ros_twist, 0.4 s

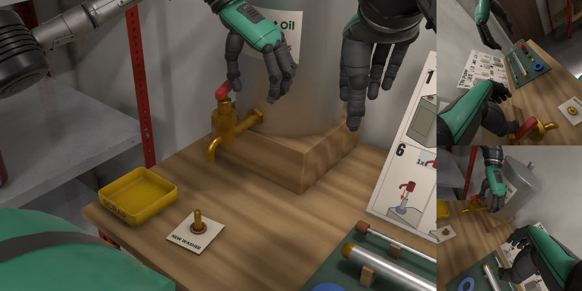R 524 -196 296, -1 0 -100, 92 39 -1, 58, tips 15 10 124, 21 84 126, 4 84 125, -12 84 122, -27 86 109. L 619 -5 229, 0 -1 -100, 0 100 -1, 53, tips 13 -16 124, 21 -84 125, 4 -84 125, -12 -84 121, -28 -86 109. Camera 35 -337 554, 69 48 -54, 56 -83 -2

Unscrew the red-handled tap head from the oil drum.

right_twist: {linear: {x: -0.001, y: -0.001, z: 0.000}, angular: {x: 0.00, y: 0.00, z: 0.00}}
right_gripper: {position: 0.058}
right_thumb: {thumb_x: 0.000, thumb_y: 0.000, thumb_z: 0.000}
right_index: {index_x: 0.000, index_y: 0.000, index_z: 0.000}
right_middle: {middle_x: 0.000, middle_y: 0.000, middle_z: 0.000}
right_ring: {ring_x: 0.000, ring_y: 0.000, ring_z: 0.000}
right_little: {little_x: 0.000, little_y: 0.000, little_z: 0.000}
left_twist: {linear: {x: -0.001, y: -0.001, z: 0.000}, angular: {x: 0.00, y: 0.00, z: 0.00}}
left_gripper: {position: 0.062}
left_thumb: {thumb_x: 0.003, thumb_y: 0.009, thumb_z: -0.002}
left_index: {index_x: 0.000, index_y: 0.000, index_z: 0.000}
left_middle: {middle_x: 0.000, middle_y: 0.000, middle_z: 0.000}
left_ring: {ring_x: 0.000, ring_y: 0.000, ring_z: 0.000}
left_little: {little_x: 0.000, little_y: 0.000, little_z: 0.000}
